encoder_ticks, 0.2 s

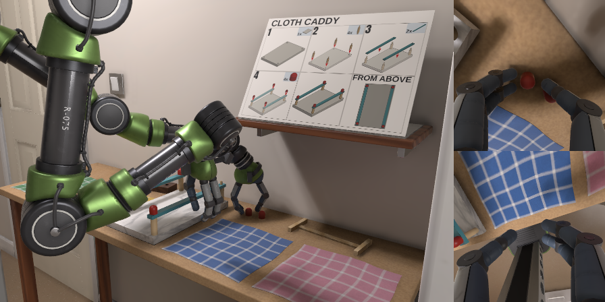R joints 29 -19 140 52 -115 102, 328 -250 147, 12 6 -99, -28 -95 -9, 34, tips 0 -26 146, 12 25 147, -12 25 147. L joints -33 44 36 18 -40 149, 655 -177 25, 6 -1 -100, 60 -80 4, 34, tips 0 26 145, 12 -25 147, -12 -25 147. Torso joints 665. Base. Camera -332 -792 501, 79 56 -24, 58 -81 1
2374,1832,3638,2635,738,3205,34,0,-26,146,12,25,147,-12,25,147,1671,2549,2456,2254,1592,3749,34,0,26,145,12,-25,147,-12,-25,147,665,0,0,2048

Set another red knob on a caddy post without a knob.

2374,1832,3638,2635,738,3205,34,0,-26,146,12,25,147,-12,25,147,1670,2558,2432,2258,1605,3743,35,0,26,145,12,-26,147,-12,-25,147,665,0,0,2048
